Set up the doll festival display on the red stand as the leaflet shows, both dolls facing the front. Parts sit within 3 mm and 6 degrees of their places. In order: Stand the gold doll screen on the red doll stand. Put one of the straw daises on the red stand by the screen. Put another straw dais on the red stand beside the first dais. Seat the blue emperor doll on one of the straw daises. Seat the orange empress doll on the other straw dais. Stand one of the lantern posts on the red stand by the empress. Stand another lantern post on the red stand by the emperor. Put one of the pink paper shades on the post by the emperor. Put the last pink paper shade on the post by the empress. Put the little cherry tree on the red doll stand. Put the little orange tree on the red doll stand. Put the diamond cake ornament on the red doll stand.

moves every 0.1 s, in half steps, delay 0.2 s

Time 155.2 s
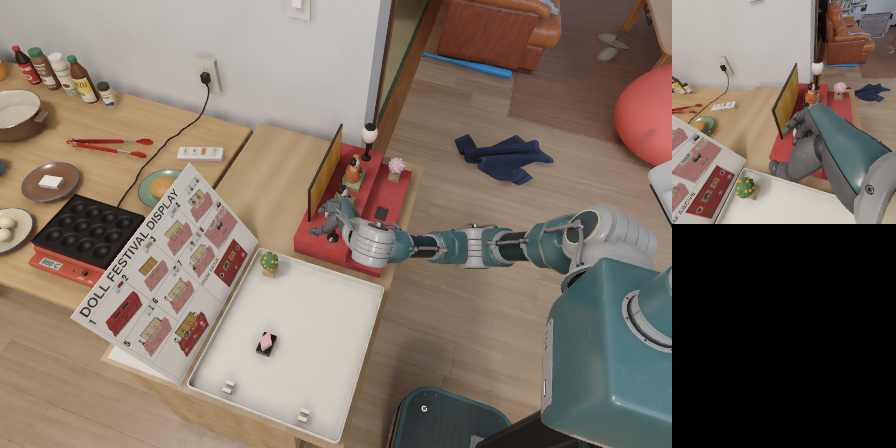C554 R499699393433571523532499595030t515515624i515578625m506543574r490540566l479539559e594703380

R448604475e480510464
R451602482e477508467
R457590490e477504472
R462576493e476500476
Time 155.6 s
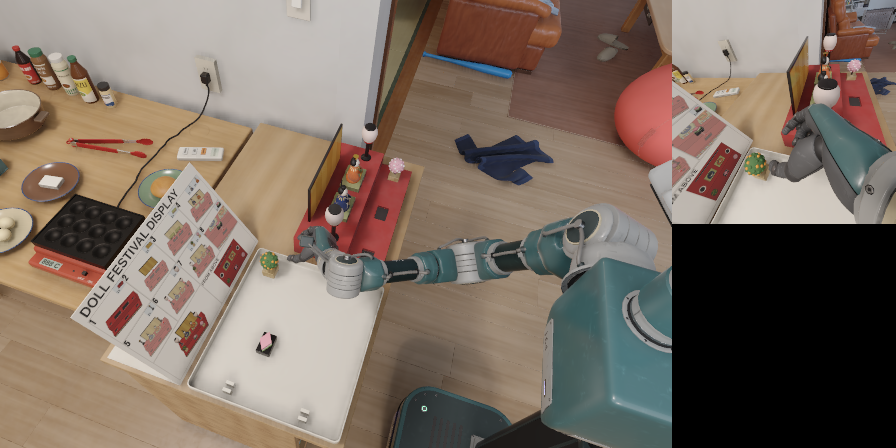C554 R488719387433571523532499595030t515515624i515578625m506543574r490540566l479539559e590706372

R471558498
R477542500
R487520500
hold
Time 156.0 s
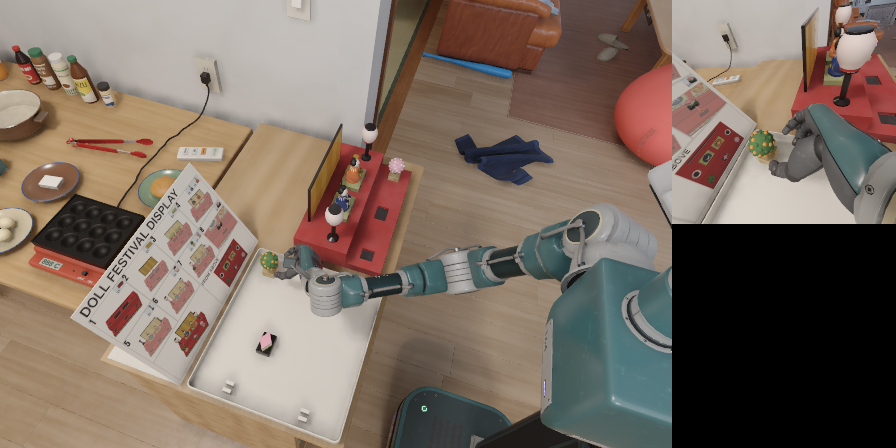C554 R479735385433570523532499595030t515515624i515578625m506543574r490540566l479539559e585706367

hold
hold
R493508502t500502500i500498500
R483518502t501508499i501492499m500500499r500500499l500500499
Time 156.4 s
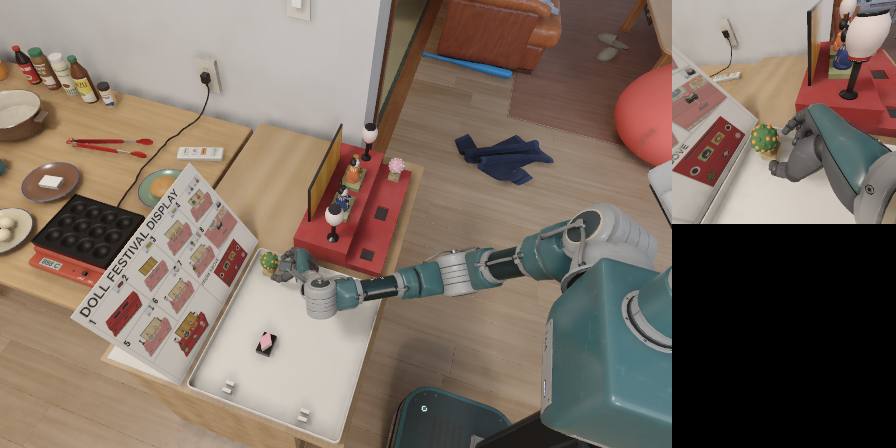C554 R477738385433570523532499595030t515515624i515578625m506543574r490540566l479539559e583706366

R476524504t500503500i500497500m500501500r500499500l500499500
R476524504500498500500t500499500i500501500m500500501r500500501
R481520505t499497500m500500501r500500501l500500501
R485516503
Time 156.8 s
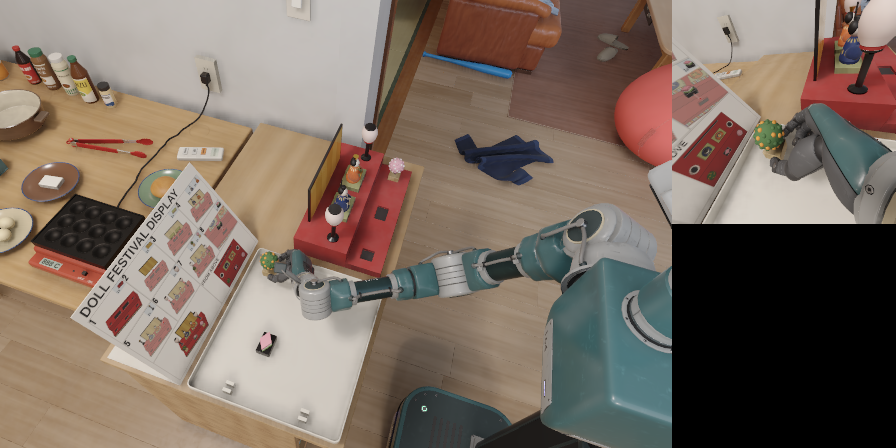C554 R474742387433570523532499595024t515520624i515574625m506544573r490540566l479539559e581705364

R492508501500500500500
hold
hold
hold
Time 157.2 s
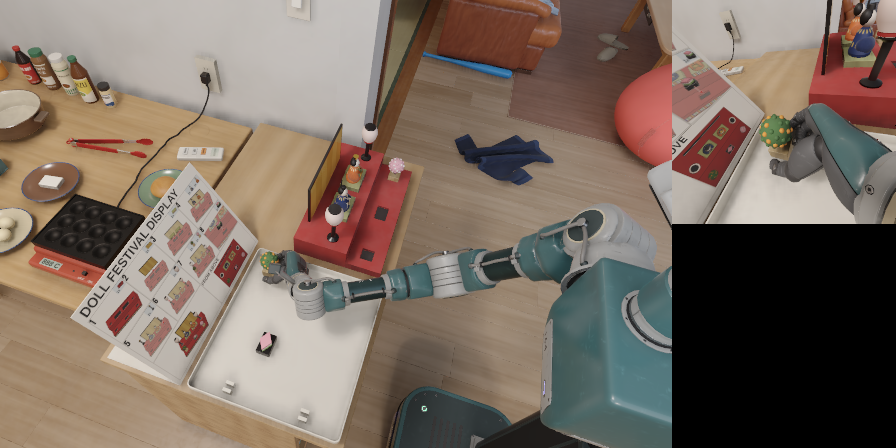C554 R471745387433571522531499595027t515517624i515576625m506543574r490540566l478539560e577704363

Rt500505500i500495500
hold
hold
Rt500504500i500495500
hold
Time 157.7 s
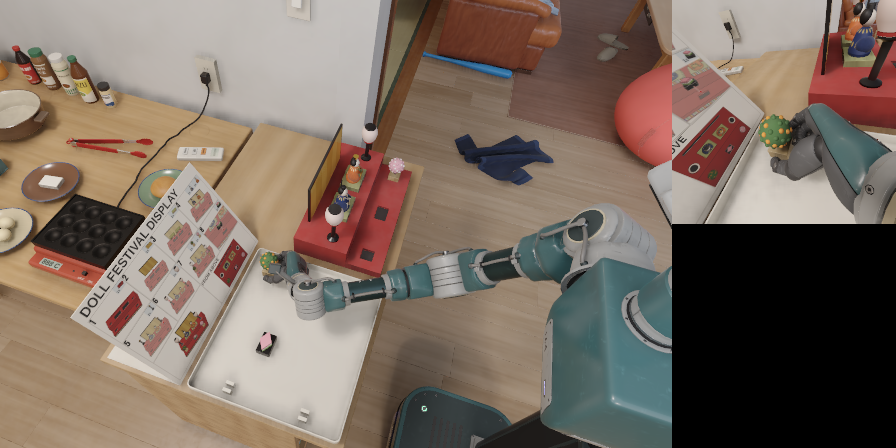C554 R471745387433571522531500595021t515521624i515573625m506543574r490540566l478539560e577704363

Rt500503500i500495500
Rt500501500i500497500
Rt501508499i501491498m500500498r500500498l501500498
Rt502515497i502485496m500500497r500500497
Rt502517496i502484495m500500497r500500497l501500497
R501488498t501518495i502483495m500500497r500500497
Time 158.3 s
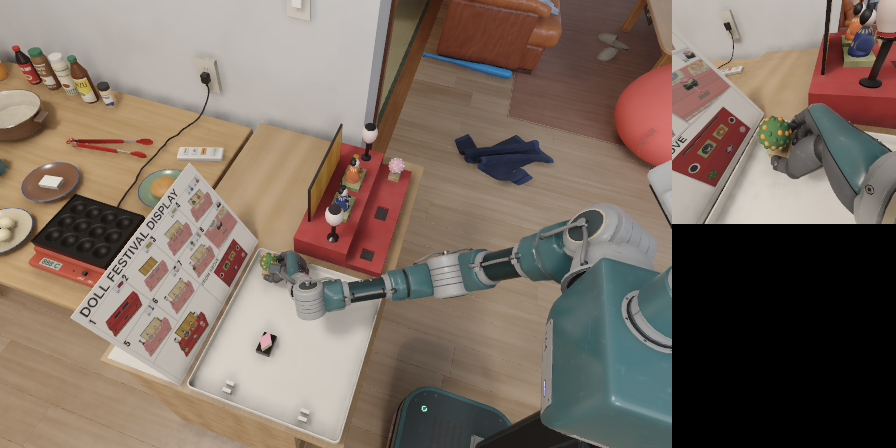C554 R471745387433571522531500595017t515524624i515568625m506543573r490540565l479539559e577704363

R502472497m500500497r500500497l501500497
R515454497m500500497r500500497
R538444494m500500497r500500497l500500498e532506525
R563438494m500500497r500500497l500500498
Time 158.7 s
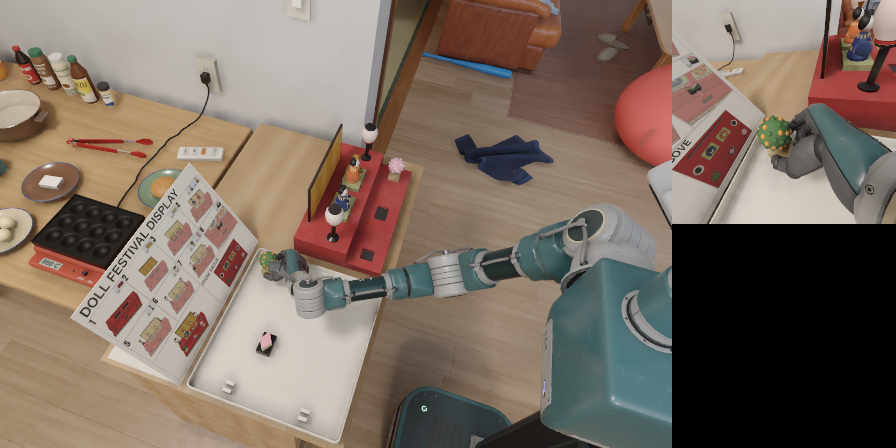C554 R471742387433571522531500595016t515525624i515568625m506543569r490540562l479539556e578704364

R587440492
R603444492m500500497r500501498l500501498
R613452495e590512535
R615460499e592506539
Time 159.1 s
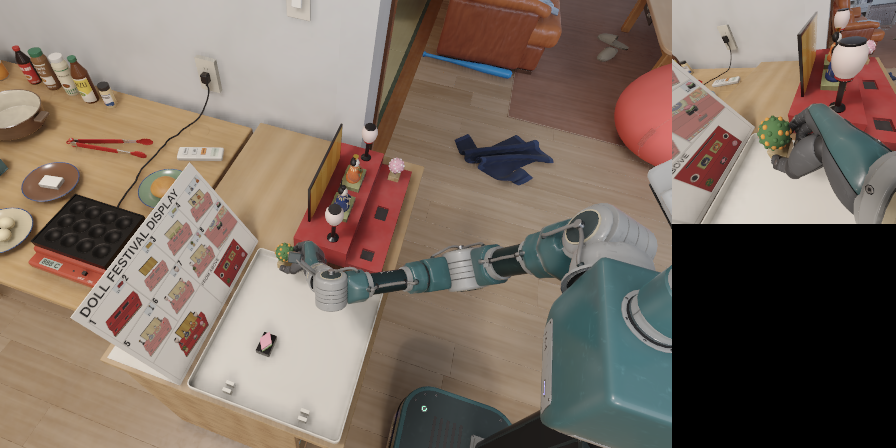C554 R485730386433571522531500595016t515525624i515568625m506543566r490540559l479539553e588706369

R618468505m500501499r499501499l500501499e597500538
R618478511e604494536
R619490517e611484536
R613512527m500501499r500501499l500501499e616474537
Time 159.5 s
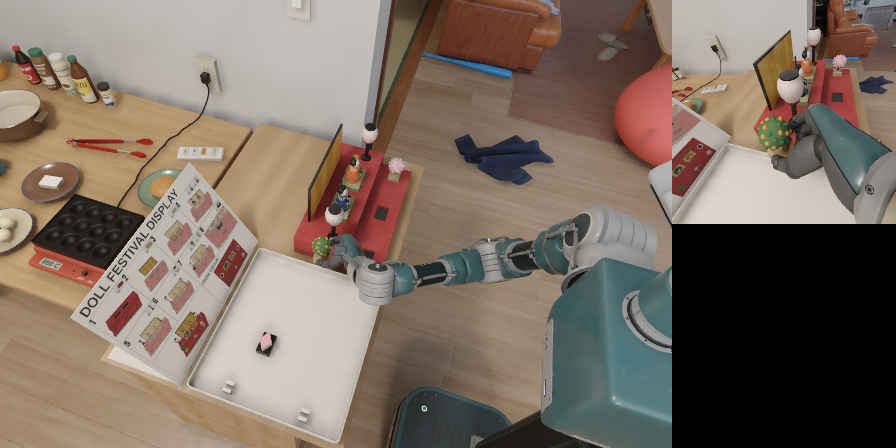C554 R508722387433571522531500595016t515525624i515568625m506544563r490541557l478541552e607708376

R602536539e614464536
R583552547e599460532
R561554548e576462526
R538552540e548472517
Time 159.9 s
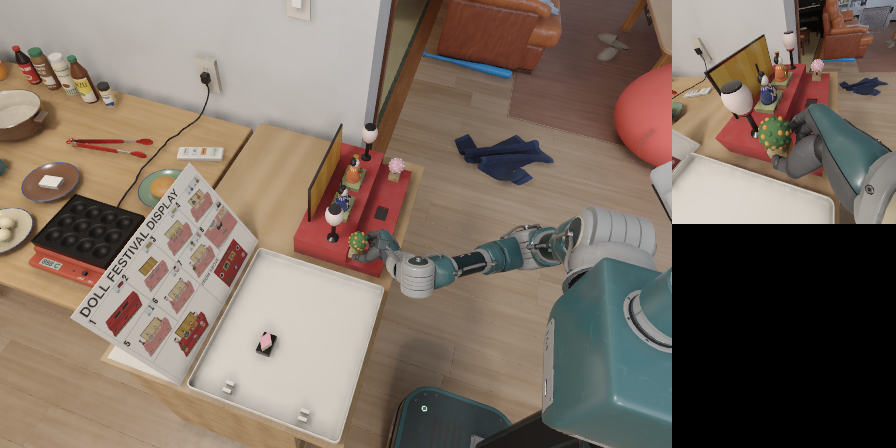C554 R530726393433571522531500595017t515525624i515568625m506545563r490542556l478542551e629704383

R520546523e525488507
R508534509
R503516500
hold
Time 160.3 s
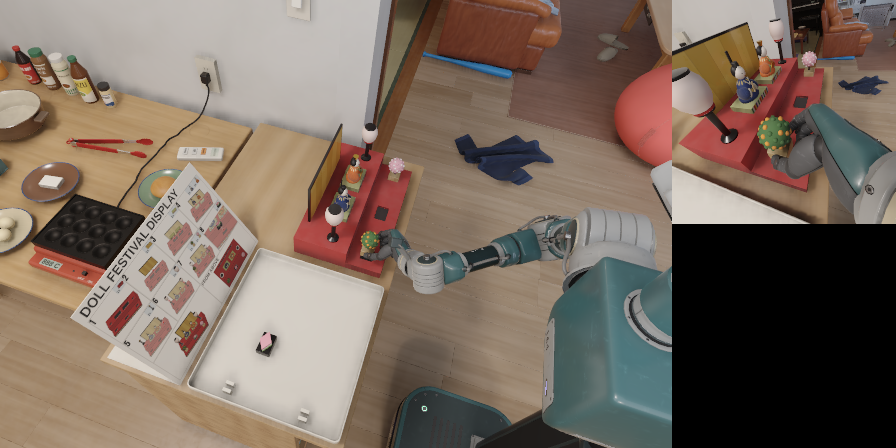C554 R537737400433571522531500595017t515525624i515568625m506545562r490542556l478542551e641698386

R500500497
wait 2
R501502498
R500506500
R500508500497500500500
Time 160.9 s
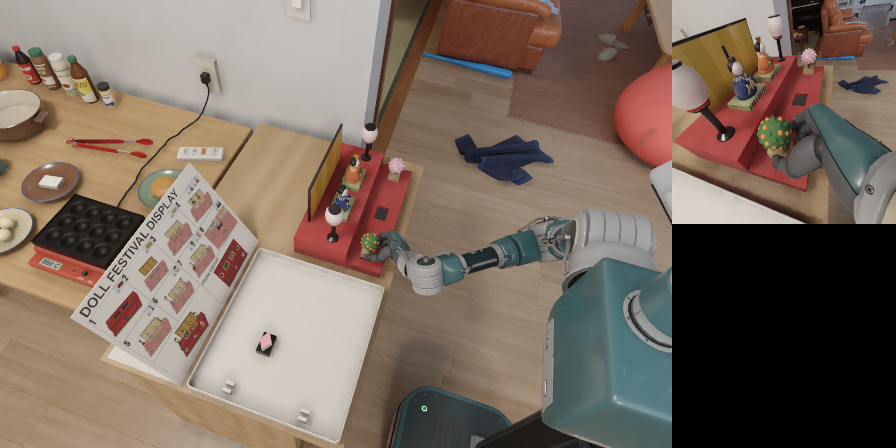C554 R537738400433571522531500595017t515525624i515568625m506545562r490542556l478542551e641699386

R501508498
R501508498500500500500
R501508498
R501506498
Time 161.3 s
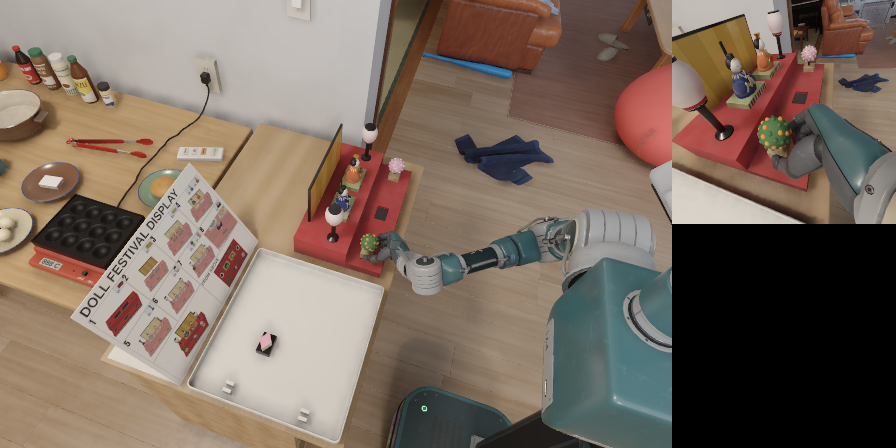C554 R537740400433571521531501595017t515525624i515568625m506545562r490542556l478542551e641699386

R501506498
R501508498
R500508497
hold
